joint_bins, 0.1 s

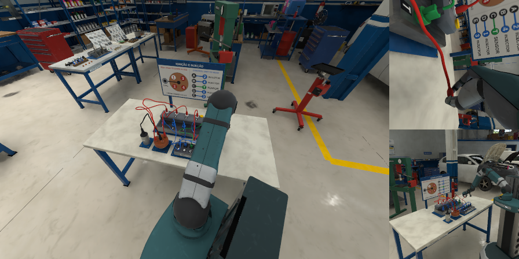R joints 78 49 101 -23 -45, 179 -649 896, -34 -47 -81, 72 -69 10, 3, tips 15 34 125, 16 59 126, 7 45 63. Torso joints 673. Base. Head -57 46. Camera -17 105 1627, 38 -59 -71, -84 -54 0

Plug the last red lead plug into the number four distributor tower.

129 120 135 129 143 1 128 128 128 128 128 128 128 128 128 128 128 128 128 128 128
